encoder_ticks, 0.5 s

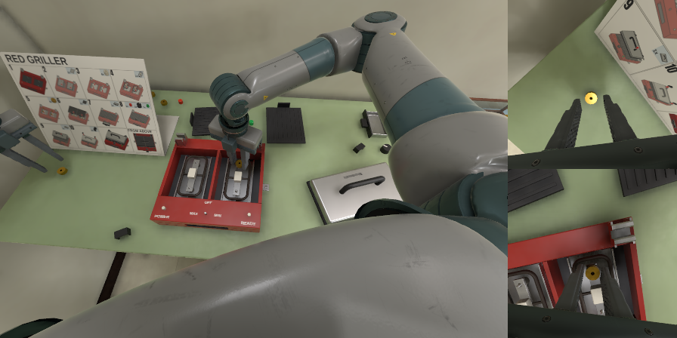R joints 83 28 -97 128 -101 86 -36, 435 -78 56, 0 0 -100, -69 -72 0, 30. L joints 94 60 -108 86 93 -76 61, 624 489 59, -1 0 -100, 59 -81 0, 40. Torso joints 742. Base. Camera 118 -19 589, 46 -16 -87, -32 -95 0
2995,2371,946,3507,894,3026,1642,30,3115,2732,820,3023,3107,1188,2740,40,742,0,0,2048

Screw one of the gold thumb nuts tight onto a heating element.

3038,2367,900,3507,909,2980,929,30,3116,2732,820,3023,3108,1186,2740,40,740,0,0,2048
